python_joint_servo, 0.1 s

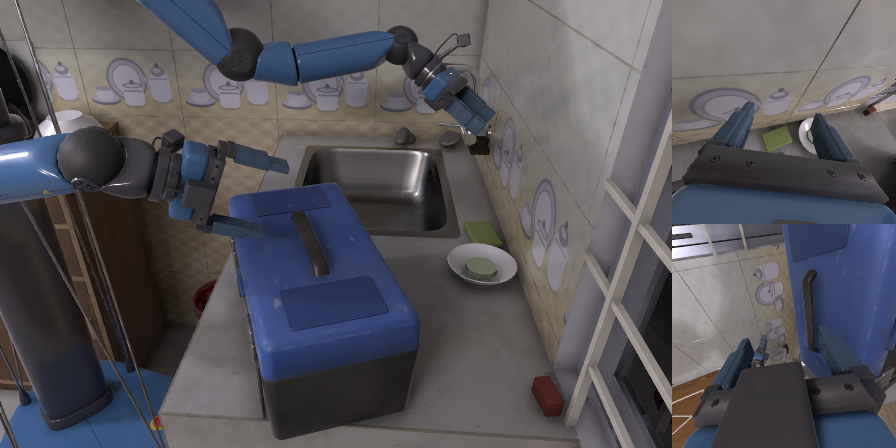R joints -37 19 85 37 -46 51, 545 251 270, 40 84 -38, -16 -34 -93, 94. L joints 62 36 61 41 -56 132, 522 778 250, 77 29 -56, 39 -92 5, 80. Torso joints 819. Camera 1089 -86 616, -65 55 -52, 65 76 0
right.servo_j([-0.641, 0.329, 1.491, 0.648, -0.796, 0.882])
right.gripper.move(0.094)
left.servo_j([1.075, 0.637, 1.057, 0.708, -0.983, 2.312])
left.gripper.move(0.080)
torso.move(0.819)

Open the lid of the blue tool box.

right.servo_j([-0.639, 0.333, 1.511, 0.644, -0.813, 0.901])
left.servo_j([1.074, 0.637, 1.067, 0.703, -0.990, 2.319])
torso.move(0.811)
